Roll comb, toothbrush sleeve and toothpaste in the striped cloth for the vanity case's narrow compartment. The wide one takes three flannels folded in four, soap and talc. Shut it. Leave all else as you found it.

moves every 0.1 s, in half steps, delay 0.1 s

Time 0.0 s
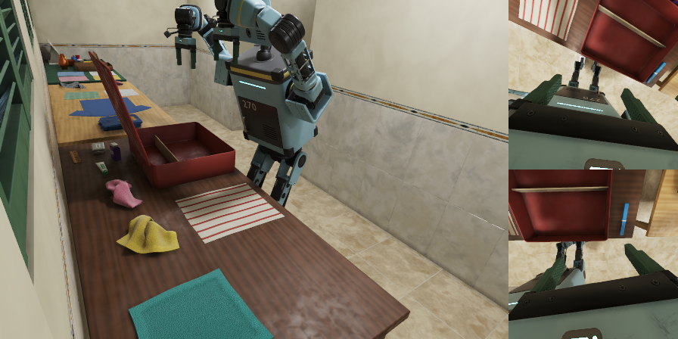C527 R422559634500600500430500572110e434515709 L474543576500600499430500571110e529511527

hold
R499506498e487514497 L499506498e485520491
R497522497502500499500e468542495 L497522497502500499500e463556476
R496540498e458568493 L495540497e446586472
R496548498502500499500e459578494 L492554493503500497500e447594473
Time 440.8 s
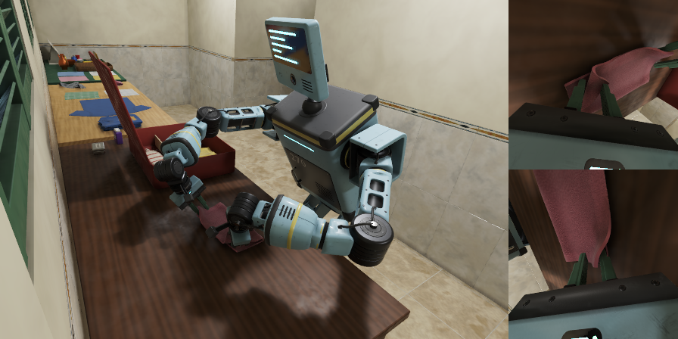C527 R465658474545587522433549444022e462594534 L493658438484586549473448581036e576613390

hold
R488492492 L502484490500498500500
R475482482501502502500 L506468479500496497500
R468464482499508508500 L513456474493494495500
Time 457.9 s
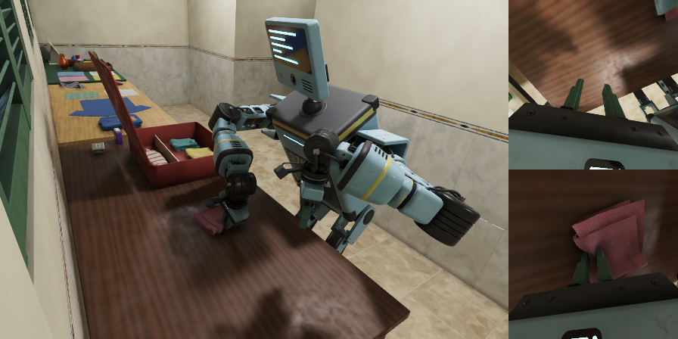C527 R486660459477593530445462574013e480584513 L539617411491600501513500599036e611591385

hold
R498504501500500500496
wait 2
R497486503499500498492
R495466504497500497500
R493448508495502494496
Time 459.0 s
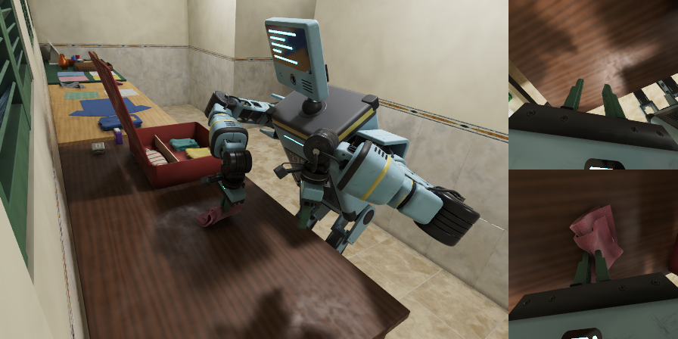C527 R484644462482595526448469580009e475575520 L539617411491600501513500599036e611591385

R485434525490528498500
R483436529490530498500
R481438534492532499500e483460549
R478442536492530499500
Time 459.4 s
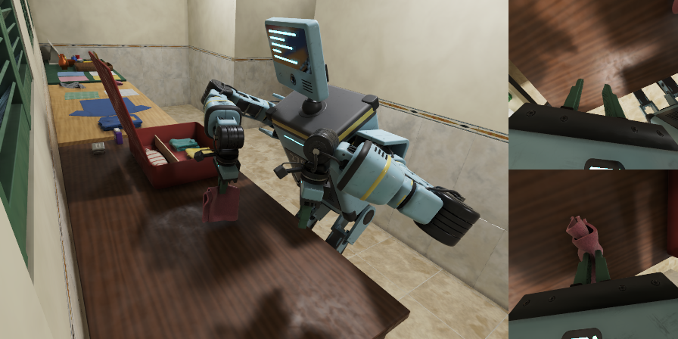C527 R481629468488597522466476591009e471567529 L539617411491600501513500599036e611591385

R474446541492530499500
R472452545493530501500
R471454547493528501500
R469456548493530501500
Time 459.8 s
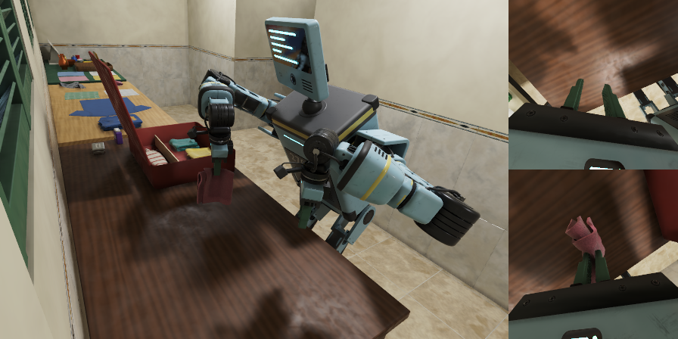C527 R475618478493598517487482597009e467560542 L539617411491600501513500599036e611591385

R469458551493532501500e490474564
R471466550494532499500
R472472548496534501500
R474478547496534501500
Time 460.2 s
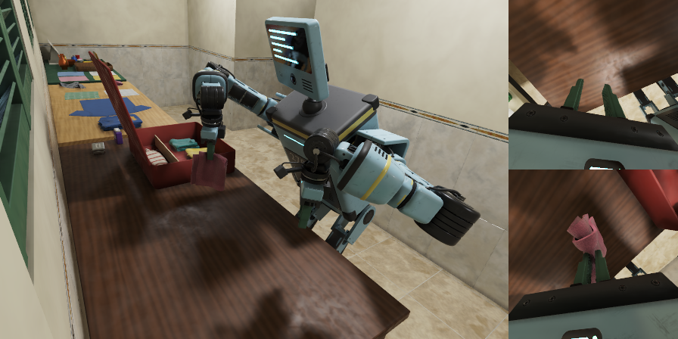C527 R469610489496599513510487599009e465555556 L539617411491600501513500599036e611590385

R475480546494534502500
R477484545496534501500
R478486543496534501500
R480486542496534501500
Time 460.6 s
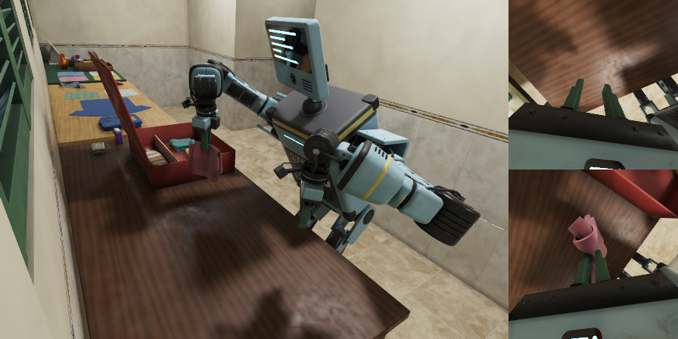C527 R464606499499599510535491593009e463554568 L539617411491600501513500599036e611590385

R483488542497536503500e494510546
R484490541498536501500e494514543
R485492538498534501500e498508542
R488494536498530501500e503500539
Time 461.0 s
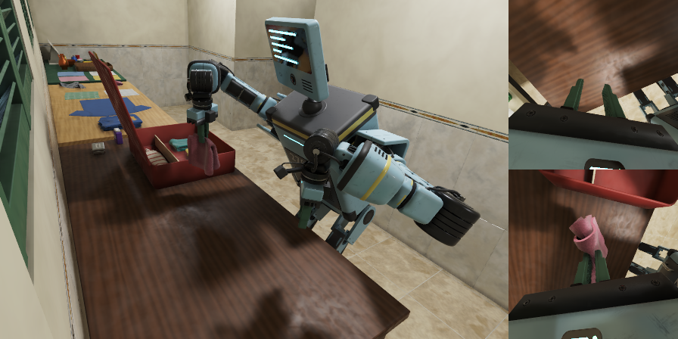C527 R460603508500600508558494581009e462556579 L539617411491600501513500599036e611591385

R490494532498528501500
R492498525499522498500
R494500518499518498500e497512518
R498500510500510500500e495512509
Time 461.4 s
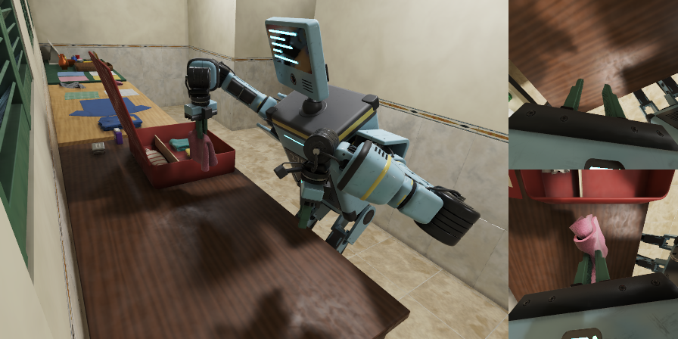C527 R459603514502600506572494569009e463556586 L539617411491600501513500599036e611591385

Re497506503
hold
hold
hold
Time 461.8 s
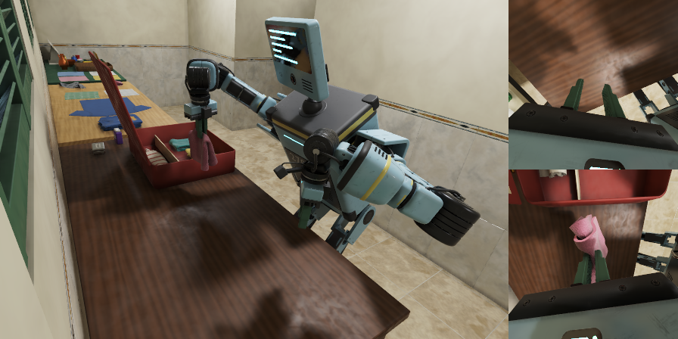C527 R458603515502600506574494567009e462558588 L539617411491600501513500599036e611591385

hold
hold
B499498500
B497494500
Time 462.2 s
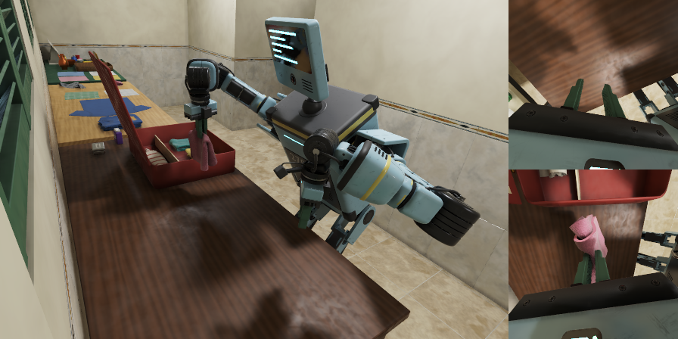C527 R458603515502600506574494567009e462558587 L539617411491600501513500599036e611591385

B493488500
B489481499
B487476499
B485472499
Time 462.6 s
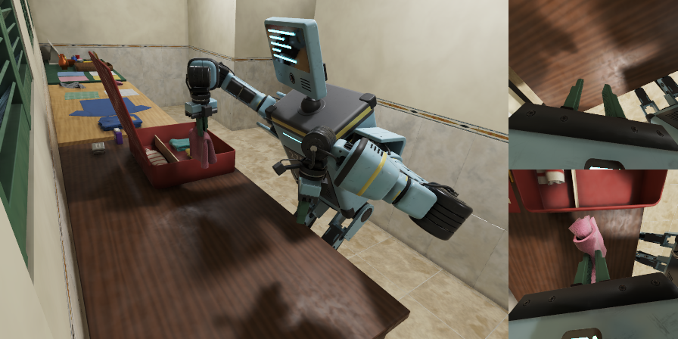C527 R458602522502600507574494567009e462558593 L538618418491600502513500599036e611591390

B483469499
B481466499
B480465499
B480466499
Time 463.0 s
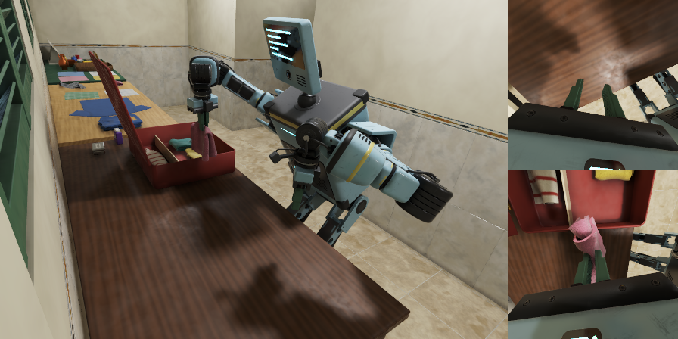C527 R457603539502600507574494567009e461558609 L537617434491600502513500599036e609591405

B481467499
B483469499
B485472500
R499500498 B487476500
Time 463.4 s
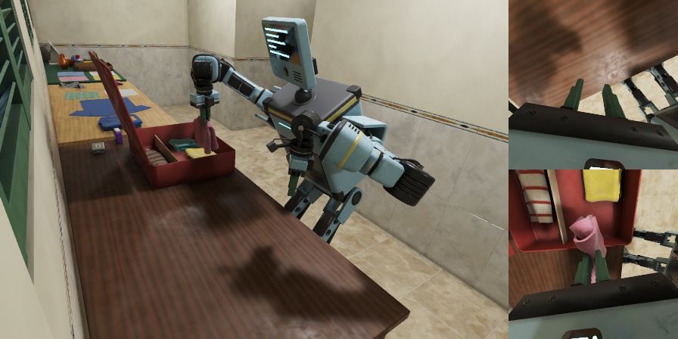C527 R456602556502600506574494567009e461558626 L536617451491600501514500599036e608591422

B490481499
B493487499
B496494500
hold
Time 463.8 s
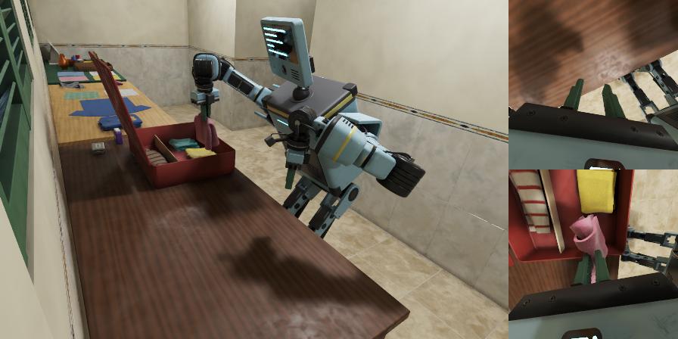C527 R455602564502600506574495567009e460558636 L535617459491600501514500599036e607591432

hold
hold
hold
hold
